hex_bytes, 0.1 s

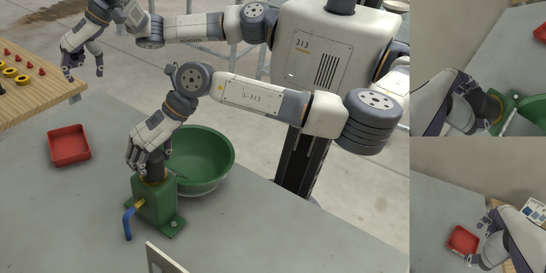R -284 434 725, 0 100 0, -90 0 -44, 35, tips 15 12 125, 15 81 125, 6 43 74, -10 41 66, -21 39 60. L -100 530 526, 0 100 0, 90 0 43, 50, tips 15 -10 124, 21 -75 126, 4 -75 126, -12 -72 122, -28 -75 109. Base. Camera 1508, 3 65 76, 100 -5 0

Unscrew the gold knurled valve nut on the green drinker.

800800800800800800A0D800800800800800800800800800800800800800800800800800800800800800A878216E27797FB88D7D680084D7EA800800800800800800800800800
